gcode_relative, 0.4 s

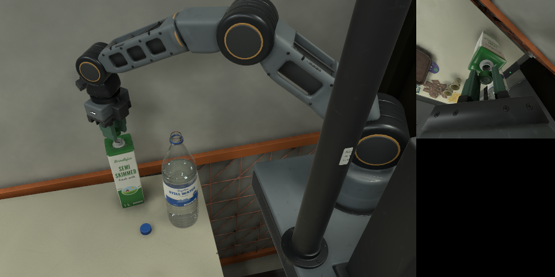R 323 515 271, 0 0 -100, 75 -67 0, 26. Camera -385 417 850, 73 -14 -67, -20 -98 -1

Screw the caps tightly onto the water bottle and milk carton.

G91 G1 X1.7 Y-1.1 Z-19.4 A0.0 B0.0 C0.0 S0.0
